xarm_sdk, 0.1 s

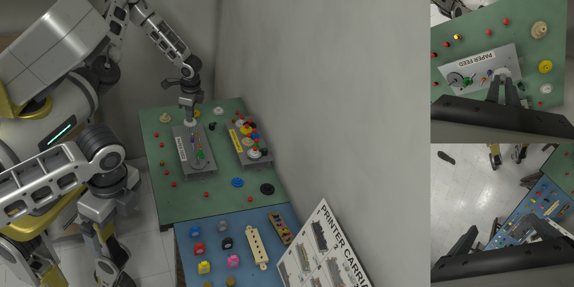R 379 -140 437, 0 0 -100, 0 100 0, 110. L 160 517 119, 0 0 -100, -22 98 0, 13. Base. Camera 733 -484 1129, -30 64 -70, 88 47 5
right.set_servo_cartesian([378.6, -139.5, 436.6, 180.0, 0.0, 180.0])
right.set_gripper_position(850)
left.set_servo_cartesian([159.8, 516.9, 118.9, -180.0, 0.1, -167.6])
left.set_gripper_position(100)
base.move(0.0, 0.0, 0.0)

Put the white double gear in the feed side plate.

right.set_servo_cartesian([378.9, -139.6, 436.5, 180.0, 0.0, 180.0])
left.set_servo_cartesian([150.8, 523.6, 115.8, -180.0, 0.0, -167.6])
left.set_gripper_position(70)
base.move(-0.2, 0.0, 0.0)
